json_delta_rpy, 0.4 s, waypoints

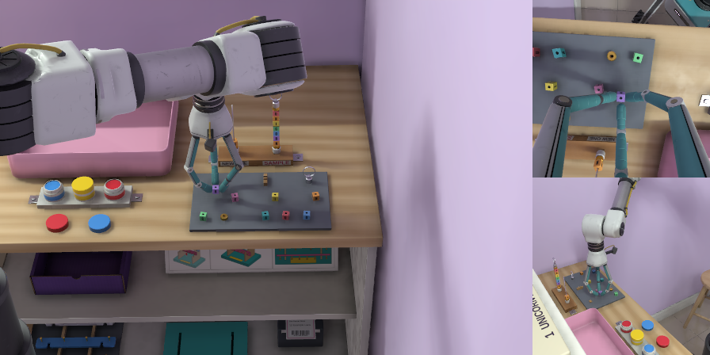R 532 -63 38, 0 0 -100, -21 98 0, 12, tips 0 -14 199, 10 7 199, -9 5 198. Base. Camera -436 -1002 1231, 58 48 -66, 63 -78 -2

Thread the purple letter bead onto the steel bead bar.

{"arm": {"position": {"x": 62.4, "y": 28.0, "z": 92.8}, "rotation": {"roll": 0.2, "pitch": 0.0, "yaw": -2.0}, "grip": 0.05, "thumb": {"thumb_x": 0.0, "thumb_y": 1.8, "thumb_z": -0.8}, "index": {"index_x": -1.5, "index_y": -2.6, "index_z": -0.9}, "middle": {"middle_x": 0.0, "middle_y": -0.1, "middle_z": 0.1}}, "base": {"forward": 0.1, "left": 0.1, "turn_left": 0.0}}
